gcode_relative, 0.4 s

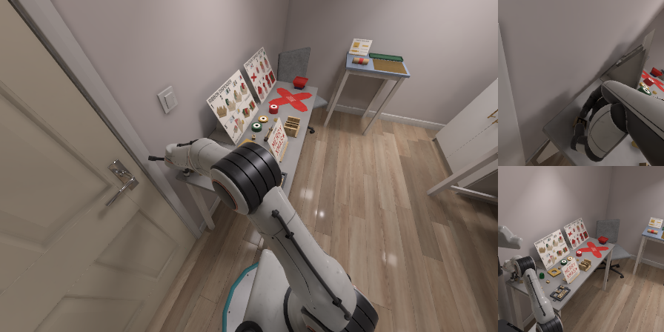R 439 658 15, -4 15 -99, 97 26 0, 5, tips 25 47 154, 26 85 156, 9 61 102, -14 57 90, -30 56 82. Base. Camera 13 184 721, 60 21 -77, 33 -95 0

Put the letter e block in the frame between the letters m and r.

G91 G1 X7.2 Y-23.6 Z31.6 A-0.3 B-0.1 C-1.0 S0.0
M100 (thumb) 0.1 1.0 -0.7
M100 (index) -0.1 -1.4 -0.4
M100 (middle) 0.1 0.5 -5.0
M100 (ring) -0.4 0.5 -5.0
M100 (little) 0.0 1.2 -3.8
